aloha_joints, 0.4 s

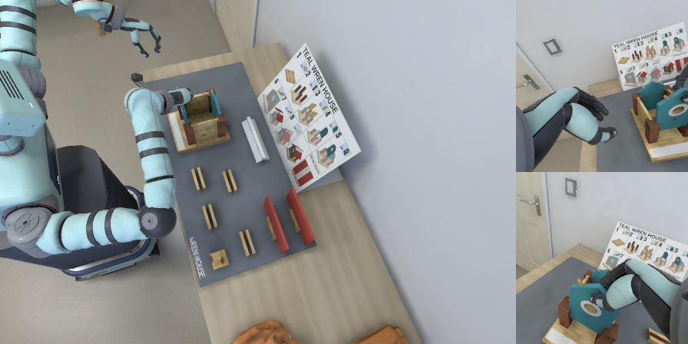R joints 108 43 -57 103 -141 92 -112, 544 65 223, 1 49 -87, 100 1 2, 4, tips 14 30 104, 17 47 106, 4 47 105. L joints 142 100 -97 124 -108 76 -117, 498 230 262, 14 -44 -89, -95 -30 0, 23, tips 13 -21 104, 17 -57 106, 3 -57 105. Torso joints 145. Base. Camera 514 -531 1044, 20 33 -92, 94 -33 9
[2.474, 1.738, -1.687, 2.167, -1.888, 1.327, -2.045, 0.28, 0.013, -0.021, 0.104, 0.017, -0.057, 0.106, 0.003, -0.057, 0.105, 1.892, 0.747, -0.994, 1.797, -2.455, 1.606, -1.953, 0.06, 0.014, 0.030, 0.104, 0.017, 0.047, 0.106, 0.004, 0.047, 0.105, 0.145, 0.000, 0.000, 0.000]

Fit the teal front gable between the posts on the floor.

[2.478, 1.740, -1.685, 2.167, -1.887, 1.330, -2.047, 0.28, 0.013, -0.022, 0.104, 0.018, -0.056, 0.106, 0.003, -0.056, 0.105, 1.801, 0.740, -1.029, 1.859, -2.536, 1.558, -1.887, 0.00, 0.015, 0.041, 0.100, 0.017, 0.039, 0.103, 0.004, 0.044, 0.103, 0.144, 0.000, 0.000, 0.000]
